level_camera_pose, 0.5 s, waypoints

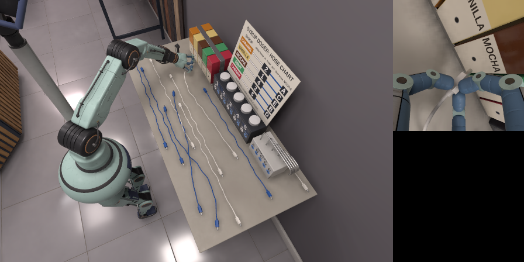R -34 1028 1070, 63 67 38, 73 -36 -58, 10, tips 0 -15 132, 8 4 129, -13 8 133. Base. Camera 1086, 0 87 49, 100 1 0
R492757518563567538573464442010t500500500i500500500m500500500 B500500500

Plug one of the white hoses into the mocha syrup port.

R494760520565570529567465434000t500505496i501500501m503493496
